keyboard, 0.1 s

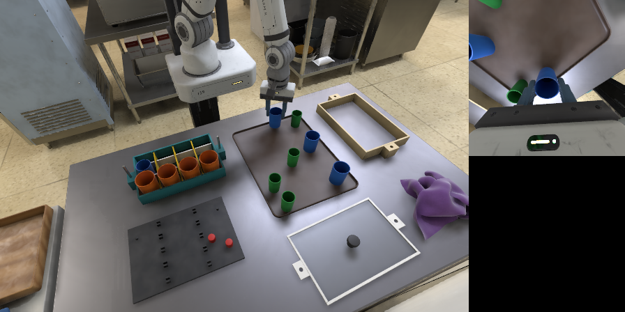R 112 576 685, 0 100 0, -96 0 29, 45. Base. Camera 649, -5 76 65, 100 7 0

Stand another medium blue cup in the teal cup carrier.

> a8 r24 s4 x12
